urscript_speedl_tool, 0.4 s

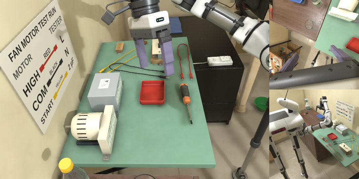R 15 305 433, 10 93 -34, -46 35 81, 110. Base. Camera 1485, -7 65 75, 99 11 0

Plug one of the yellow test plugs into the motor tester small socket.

speedl(in_tool([0.113, 0.333, -0.008, 0.28, 0.43, -0.33]), a=5)
rq_move(0)
set_base([0.000, 0.000, 0.000])
